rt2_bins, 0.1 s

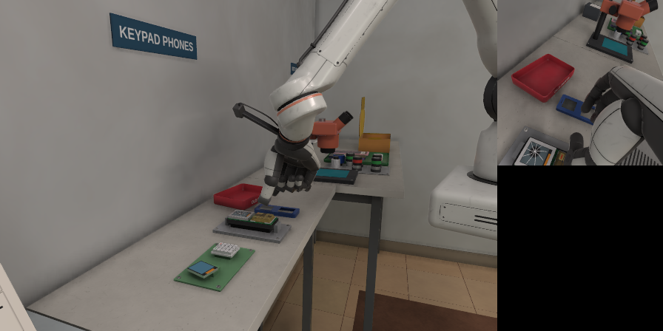R 511 263 816, 31 9 -95, 28 -96 0, 25, tips 23 34 154, 24 98 156, 9 62 105, -14 57 93, -30 56 84. Base. Camera 54 887 1070, 63 -75 -21, -77 -64 -2

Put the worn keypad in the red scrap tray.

0 123 141 127 128 128 128 210 128 128 128 128 128 128 128 128 128 128 128 128 128 128 128 128 128 128
